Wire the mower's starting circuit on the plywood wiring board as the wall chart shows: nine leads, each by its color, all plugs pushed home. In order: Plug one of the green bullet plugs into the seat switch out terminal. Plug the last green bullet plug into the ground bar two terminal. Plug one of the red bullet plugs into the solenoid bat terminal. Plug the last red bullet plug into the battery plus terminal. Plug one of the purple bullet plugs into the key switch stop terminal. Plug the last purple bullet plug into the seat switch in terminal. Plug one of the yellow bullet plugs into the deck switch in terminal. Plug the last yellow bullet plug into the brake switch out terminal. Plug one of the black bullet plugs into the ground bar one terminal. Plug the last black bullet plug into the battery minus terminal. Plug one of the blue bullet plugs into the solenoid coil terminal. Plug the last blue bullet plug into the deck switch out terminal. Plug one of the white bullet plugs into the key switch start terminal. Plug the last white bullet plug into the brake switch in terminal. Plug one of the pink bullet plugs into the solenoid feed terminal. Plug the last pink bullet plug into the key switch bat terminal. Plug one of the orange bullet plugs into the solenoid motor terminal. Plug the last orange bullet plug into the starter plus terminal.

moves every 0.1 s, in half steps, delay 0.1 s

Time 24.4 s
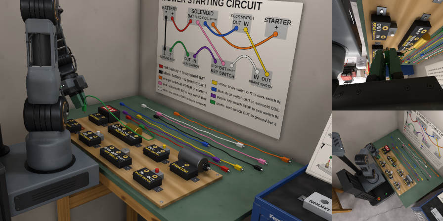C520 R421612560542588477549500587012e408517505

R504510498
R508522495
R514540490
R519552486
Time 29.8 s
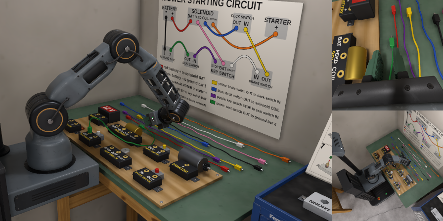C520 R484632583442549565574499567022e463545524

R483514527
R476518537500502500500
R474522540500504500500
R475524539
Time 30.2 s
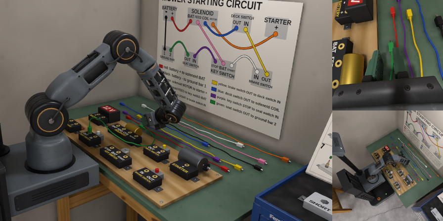C520 R480636589442549565575500566022e462547529

R482526529502502501500
R491524518
R495520508
R498516503
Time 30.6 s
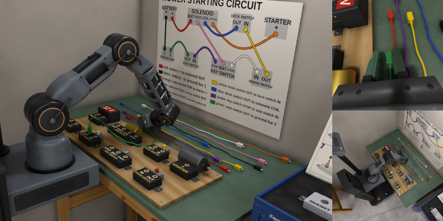C520 R477640594443548566576500565022e463550532

R500510500
R499510502497500501478
hold
hold
hold
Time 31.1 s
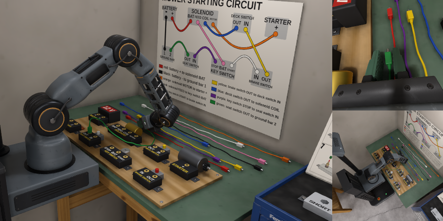C520 R477641595443548566576500565022e463551533

hold
hold
hold
hold
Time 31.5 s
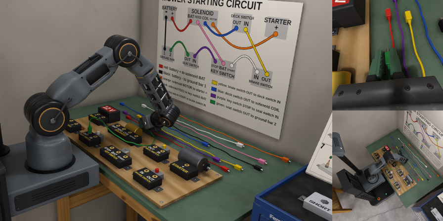C520 R477641595444548567576499565012e463551533

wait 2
R493498496
R493484496
R497458498
R500428500
R500400500
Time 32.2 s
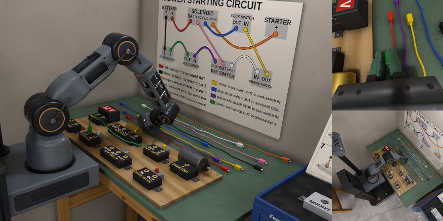C520 R477635595443549566576501565012e459545530

R496386500498498499500
R476390497487490487500
R453406491474480474500
R434438488466472464500
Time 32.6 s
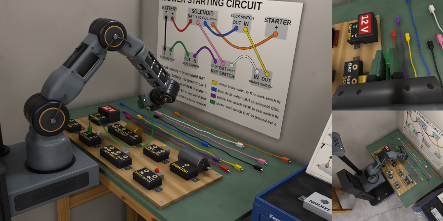C520 R473613594443557560573500569012e445531524

R423468484462468459500
R409482479463466455500
R396484476466466452500
R384484473470466450500
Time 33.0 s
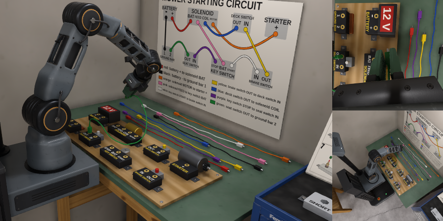C520 R458606591453582533558500582012e432524521

R378486471473468449500
R375488469478470450500
R378492471480470449500
R387502472483468449500
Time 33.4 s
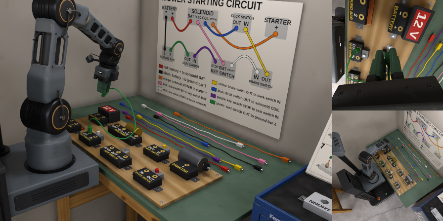C520 R430603584487599505535500594012e412517508

R400512474485468445500
R417520478488468445500
R431526482491470447500
R445532486495474456500
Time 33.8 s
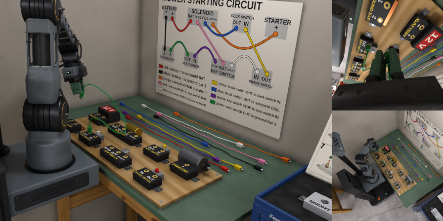C520 R412605579523597497515500599012e408517507

R460530488497480467500
R478528493499488480500
R491526496
R498516499501500498500
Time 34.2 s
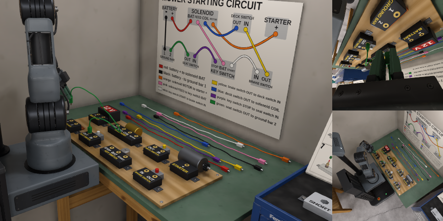C520 R403612577548588500499501600012e403519514

hold
R500500500500500500500
hold
R500502500
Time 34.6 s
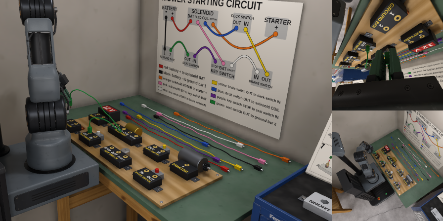C520 R403614577548588500499500600012e403519514

R506514499
R513532499
R520556499
R523570498
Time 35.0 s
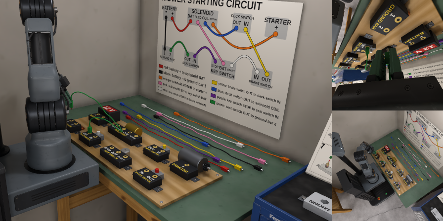C520 R404617577548588500499500600012e402519516

R518560497
R511542498
R506524499
R502514501
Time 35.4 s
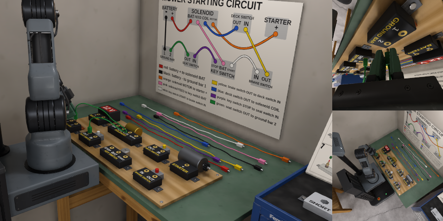C520 R408629576548588500499500600012e401522523

R500510500
R500512500
R498514499
R499516497
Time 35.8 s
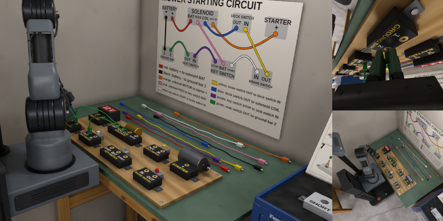C520 R408632577548588500499500600012e400523525

R499518497
R499520497
R499518497
hold
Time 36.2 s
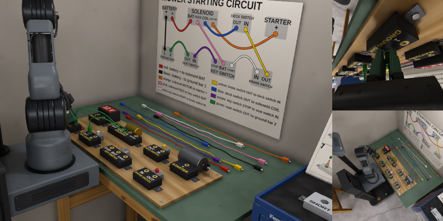C520 R408633577549587501499500600012e399524527

hold
R501510498
R501506498498500503510
R501506498498500503506
hold
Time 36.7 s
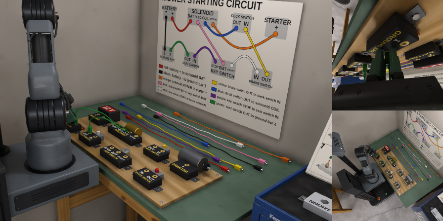C520 R407633577550587500499500600012e399524527

hold
hold
hold
R498496499
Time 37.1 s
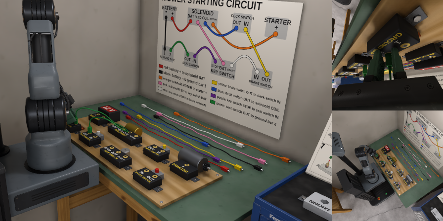C520 R408634576549587500499501600018e399524528

R496488500
R493476500
R490454501
R488436500501500503500
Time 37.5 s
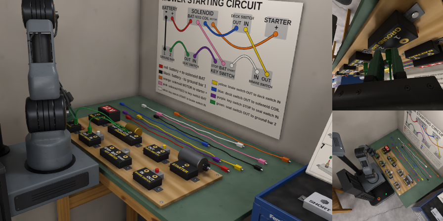C520 R406631576549587500499501600018e400523526

R503416495500492507500
R522410488500482512506
R547428478497468519500
R562454471494458527500
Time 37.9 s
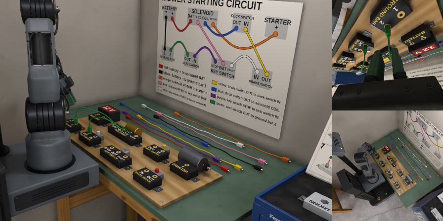C520 R408613575542591504490500599018e405518511

R567468469492456528500
R564472470490458527500
R563476472489460524500
R564478470488460523500
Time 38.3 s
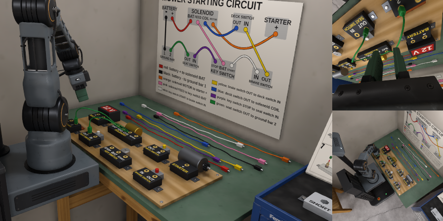C520 R424606567518598508457500590024e409517489

R571480467484460521500
R579484465483458520500
R595490459479456522500
R611494453476452523500
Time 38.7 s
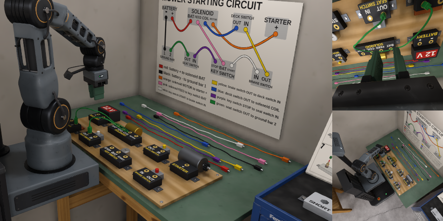C520 R440602560500600499431500573024e407517492

R621500449475454520500
R628506445473454516500
R628508445472456513500
R631508444471454512500
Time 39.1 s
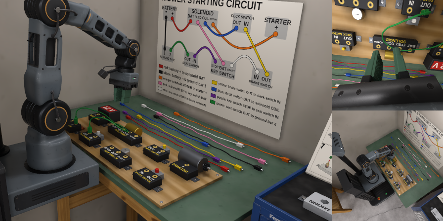C520 R466602549489597481411499546024e418517505

R633508445469454508500
R634508446467454507500
R636508447466452504500
R633510448466450502500
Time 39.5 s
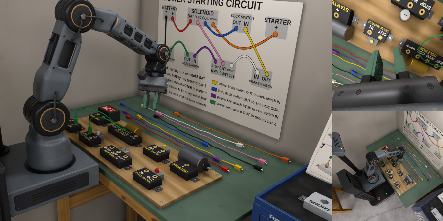C520 R491603539492591460402499519024e431521513

R630512450463446498500
R626514452460444496500
R616514460459442490500
R605516466459440486500
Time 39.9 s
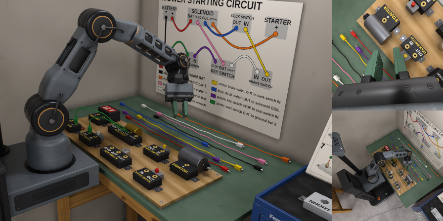C520 R517606528512578438402500481024e446529519

R597520472461440482500
R590532475464442482500
R578558479471448482500
R559582486478458483500
